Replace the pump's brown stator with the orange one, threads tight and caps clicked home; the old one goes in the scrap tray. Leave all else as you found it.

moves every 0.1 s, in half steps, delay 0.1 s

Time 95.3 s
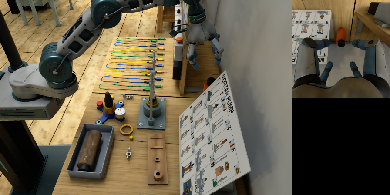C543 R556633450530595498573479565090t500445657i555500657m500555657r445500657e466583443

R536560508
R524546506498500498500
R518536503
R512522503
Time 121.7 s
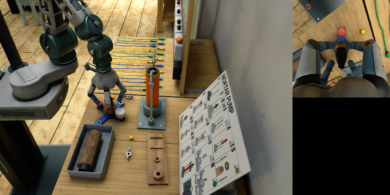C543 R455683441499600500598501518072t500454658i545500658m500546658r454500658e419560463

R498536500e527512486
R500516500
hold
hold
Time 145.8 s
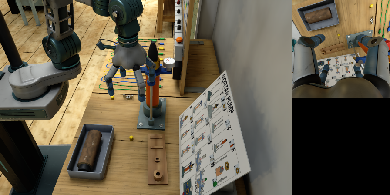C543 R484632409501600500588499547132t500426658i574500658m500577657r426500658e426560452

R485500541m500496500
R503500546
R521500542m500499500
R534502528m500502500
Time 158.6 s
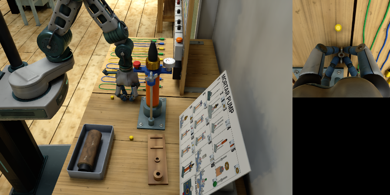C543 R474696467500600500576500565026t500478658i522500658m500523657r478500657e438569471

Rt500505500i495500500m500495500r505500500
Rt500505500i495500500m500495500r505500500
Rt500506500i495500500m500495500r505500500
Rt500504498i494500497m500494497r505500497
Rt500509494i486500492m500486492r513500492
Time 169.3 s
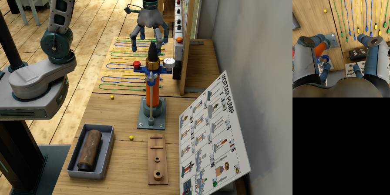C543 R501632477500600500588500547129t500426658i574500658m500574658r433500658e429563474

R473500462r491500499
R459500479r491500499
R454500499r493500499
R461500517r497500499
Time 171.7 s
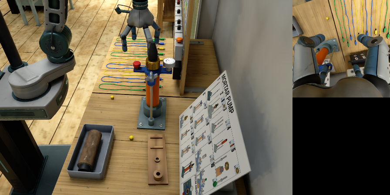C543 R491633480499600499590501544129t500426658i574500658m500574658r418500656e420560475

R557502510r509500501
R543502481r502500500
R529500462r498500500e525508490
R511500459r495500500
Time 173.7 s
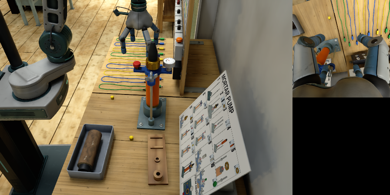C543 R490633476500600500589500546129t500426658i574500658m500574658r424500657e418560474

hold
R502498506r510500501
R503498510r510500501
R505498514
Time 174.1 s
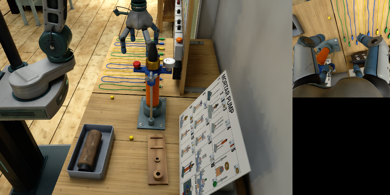C543 R490633477500600500589500546129t500426658i574500658m500574658r425500657e418560474

R505498516
R505500516
R507500517
R507500517
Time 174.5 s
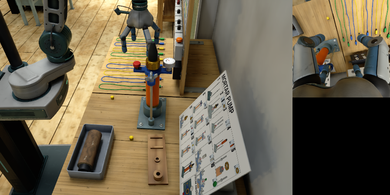C543 R491633478500600500589500545129t500426658i574500658m500574658r425500657e419560475

R509498517
R513498517
R515500517
R517500517r512500501
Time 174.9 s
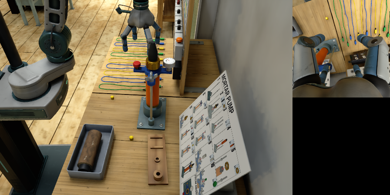C543 R492633480499600500590501544129t500426658i574500658m500574658r424500657e421561475

R519498517
R521498515
R500502502500498500500r512500501
Rr512500501
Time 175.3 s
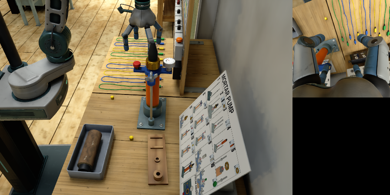C543 R493633480499600500591501541129t500426658i574500658m500574658r425500657e423561475

R500502502r510500501
Rr504500501
R504500498r501500501
Rr499500500
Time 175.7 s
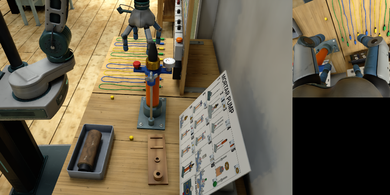C543 R492634480499600500591501542129t500426658i574500658m500574658r434500659e422561475

R502492500500498498500r497500500
R500478496r496500500
R498464494t500510500i490500500m500490500r509500499
R496454496500498498500t500511500i489500500m500488500r508500499
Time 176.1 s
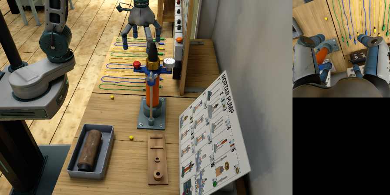C543 R492631480500600500591501542129t500426658i574500658m500574658r432500659e421560475

R490464495500496498500t500511500i489500500m500489500r509500499
R478494493500494500500t500511500i489500500m500489500r511500500
R469524488500494502500t500512500i489500500m500488500r512500500
R467540488500494500500t500512500i489500500m500488500r512500500
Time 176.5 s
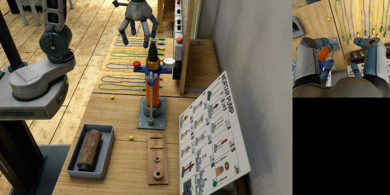C543 R488628478500600500589500545094t500444658i558500658m500557658r447500658e416559474

R465546490500492500500t500512500i488500500m500488500r512500500
R465548490500492500500t500512500i488500500m500488500r513500500
R467548488500494500500t500513500i487500500m500488500r513500500
R467548488500494500500t500513500i487500500m500487500r513500500
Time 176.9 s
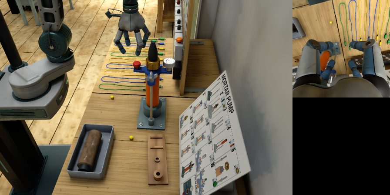C543 R481637476500600500587500550068t500458658i545500658m500545658r460500658e411559475

R467550488500492502500t500513500i487500500m500487500r513500500
R467550488500492500500t500513500i487500500m500487500r508500500
R467548488500492500500t500506499i488500499m500488499r507500499
R467548490500494500500t500504499i493500499m500494499
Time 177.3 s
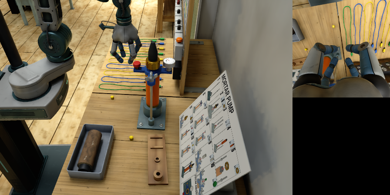C543 R473649473500600500583500555034t500475658i528500658m500528658r474500658e406558475

R467548488500494500500t500502499i498500499r503500499
R467548488498492500500t500506498i493500497m500494497r508500497
R467548488498492500500t500501500i496500499m500497499r504500499
R467550488500494500500t500505498i489500496m500490496r510500496
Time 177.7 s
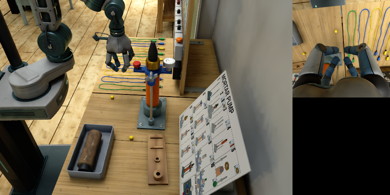C543 R467658471500600500581500559025t500479656i523500656m500523656r479500656e404558475

R467550488500494500500t500498502i502500502m500501502r497500502e501500508
R467548488500492500500t500498501r495500502e503502514
R465548490500492500500e507502513
R467552488498494500500e511504509
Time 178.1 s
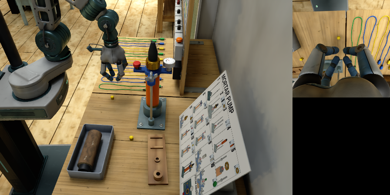C543 R459670469500600501577500564026t500477657i523500657m500522657r478500657e405558477

R471550490e516506505
R480544495e518508501
R488530497500500500500e516508499
R496514498e508504501
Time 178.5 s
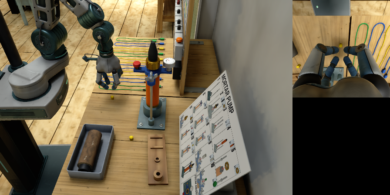C543 R454680467500600500576500565027t500477657i523500658m500523658r477500657e409560477

Re500502500
R500500500
hold
hold
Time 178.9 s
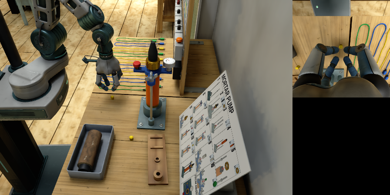C543 R454680467500600500576500565027t500477657i523500658m500523658r477500657e409560477

R500518498
R502538496e534514494
R502558498e547524493
R498568500e547536493
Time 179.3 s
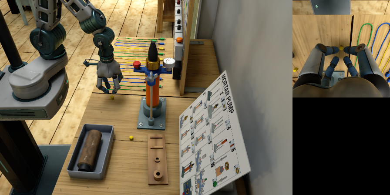C543 R455687467500600500576500565027t500477657i523500658m500523658r477500657e415563476

R498558500e534530494
R500536500e524522496
R500516500
hold
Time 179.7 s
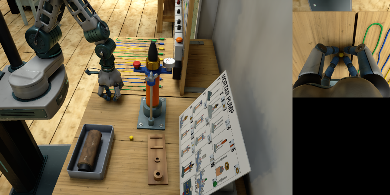C543 R455696467500600500576500565027t500477657i523500658m500523657r477500657e421568474

Rm500501500
Rt500504500i495500500m500495500r505500500
hold
Rt500504500i495500500m500495500r505500500
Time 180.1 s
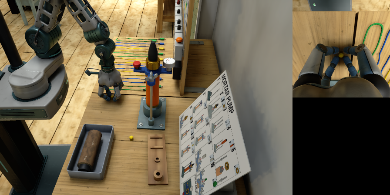C543 R454696467500600500576500565021t500480657i520500658m500520658r480500657e421568474

Rt500504500i495500500m500495500r505500500
Rt500504500i495500500m500495500r505500500
Rt500504500i495500500m500495500r505500500
Rt500501500i499500500m500499500r501500500
Rt500505497i491500495m500491495r509500495
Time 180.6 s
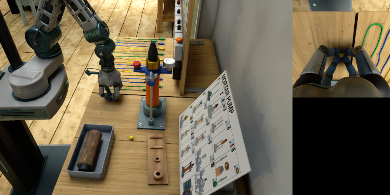C543 R454696467500600500576500565013t500484658i516500658m500516658r484500658e421568475

Rt500511494i482500490m500483490r517500490
Rt500514492i477500486m500478486r522500486
Ri478500487r521500487
Ri479500487
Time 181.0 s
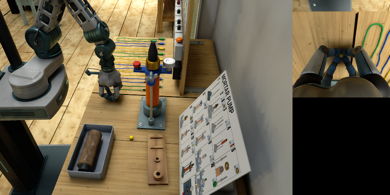C543 R454696467500600500576500565010t500485656i515500657m500514657r486500657e421568474

Rt500512493
hold
hold
R500484500
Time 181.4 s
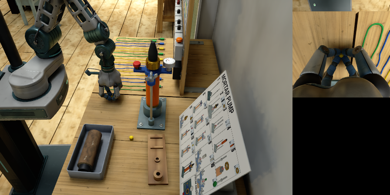C543 R454696467500600500576500565010t500485656i514500657m500514657r486500657e421568474

R502464500
R508438499
R516418497
R530406496
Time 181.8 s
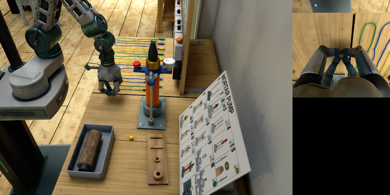C543 R456684466500600500576500565010t500485656i514500657m500514657r486500657e412563477

R542404497
R548404495
R548404495
R548404495
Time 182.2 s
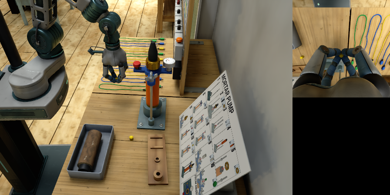C543 R465663465500600500576500565010t500485656i514500657m500514657r486500657e405560478

R550404495
R552404496
R554406496
R559410494
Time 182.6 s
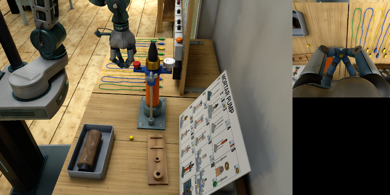C543 R474645465500600500576500565009t500485656i514500657m500514657r486500657e406559478

R565414492
R573424491
R579436489e575518483
R585454488
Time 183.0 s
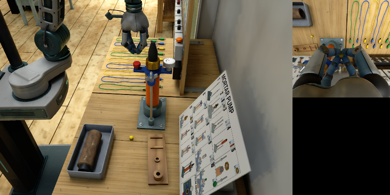C543 R490626463500600500576500565009t500485656i514500657m500514657r486500657e419561474

R583472490
R567492490
R543506493
R520506497
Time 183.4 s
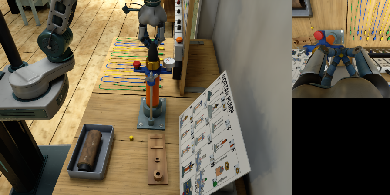C543 R503623461499600500576500565009t500485656i514500657m500514657r486500657e431565471

hold
hold
hold
R500508498
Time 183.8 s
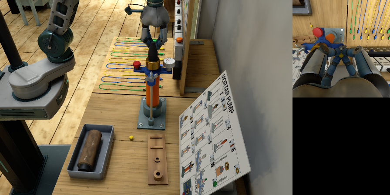C543 R505623461500600500576500565009t500485656i514500657m500514657r486500657e434566470

R498516498
R498520498
R500520500
R500516500
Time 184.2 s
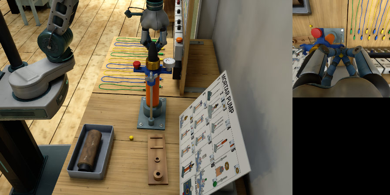C543 R505627460500600500576500565009t500485656i514500657m500514657r486500657e433566470

R500512500
R500516500
R500518500
hold
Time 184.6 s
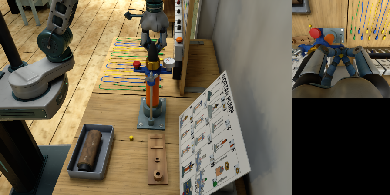C543 R504628461501600500576499565009t500485656i514500657m500514656r486500656e433566470

Rt500511495m500480488
R500508500t500512494
R500500500t500509495i484500491m500484491r516500491
Rt500503498i494500497m500495497r505500497
Rt500499500i501500500m500501500r499500500
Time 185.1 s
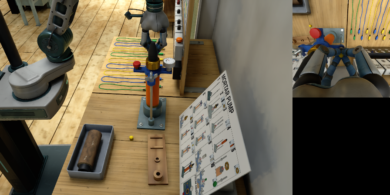C543 R504628461500600500576500565011t500484656i515500657m500515657r485500657e433566470

Rt500497500i503500500m500503500r497500500
Rt500495500i505500500m500504500r496500500
Rt500493501i507500500m500507500r493500500
Rt500496501
R500498500t500498501m500504501r496500501
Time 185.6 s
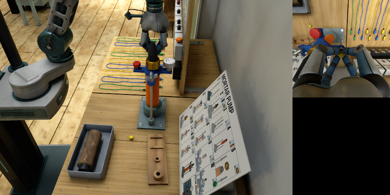C543 R504628461500600500576500565021t500479656i520500657m500519657r481500657e433566470

hold
hold
Rt500499500
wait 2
R500482500
R500460498
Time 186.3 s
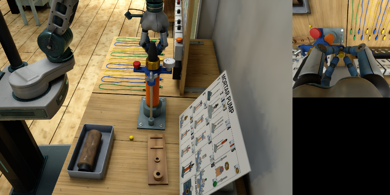C543 R504628461500600500576500565028t500476657i523500657m500523658r477500658e433566470

R490436493
R479420489
R457426477
R440446464
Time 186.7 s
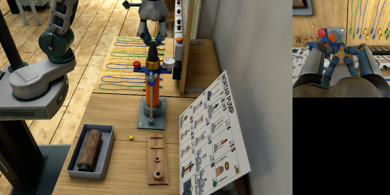C543 R502615459500600500576500565028t500476657i523500657m500523658r477500658e432564469

R438468442
R447486420
R461502401
R469510392
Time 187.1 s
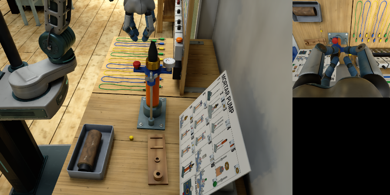C543 R489607445501600500576499565028t500476657i523500657m500523658r477500658e422560465

R477516390e510504469
R481524390
R485540399
R486558405
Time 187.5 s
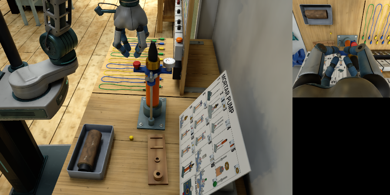C543 R485611425500600500576500565028t500476657i523500657m500523658r477500658e424561460

R489578421
R492590441
R493602461
R496610476
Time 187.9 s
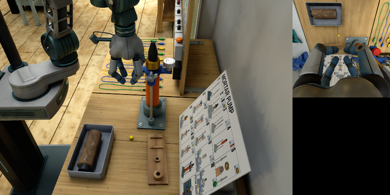C543 R482626408500600501576500565028t500476657i523500657m500523658r477500658e427562453

R499612488
R500612496
R500612502
R500612502
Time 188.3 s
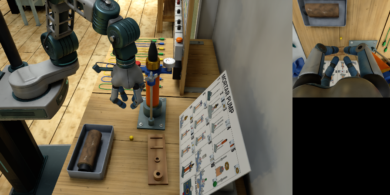C543 R482650404500600501576500565028t500476657i523500657m500523658r477500658e430564449

R500610502e527534482
R500602502e527532480
R500578504e521526485
R500552500
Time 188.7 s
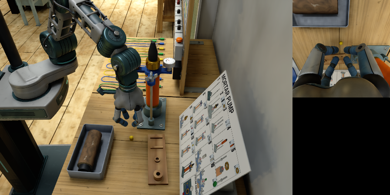C543 R482673405500600501576500565028t500476657i523500657m500523658r477500658e436570445

R500526500
hold
hold
hold
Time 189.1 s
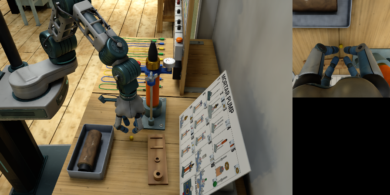C543 R482680404500600500576500565028t500476657i523500657m500523658r477500658e438573443

R498518500
R498540500
R498560500
R498568500
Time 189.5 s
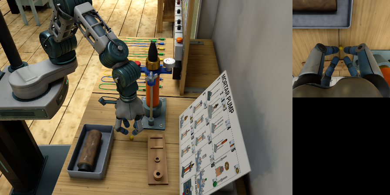C543 R481684404500600500576500565028t500476657i523500657m500523658r477500658e439574442

R500556500
R500536502
R500516502
hold
